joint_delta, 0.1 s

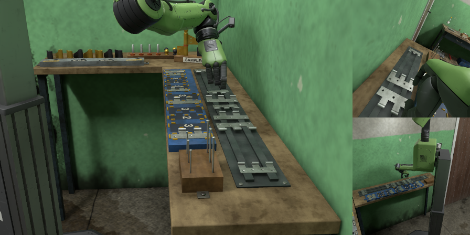R joints -5 29 93 -113 144, 300 -444 97, 10 -14 -99, -81 -58 0, 21, tips 17 22 106, 17 71 107, 7 44 74, -10 40 66. Torso joints 929. Base. Camera -601 -896 406, 77 52 -37, 56 -83 0

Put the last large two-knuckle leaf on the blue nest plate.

R500503506494499500t500500500i500500500m500500500r500500500 T484 B500500500
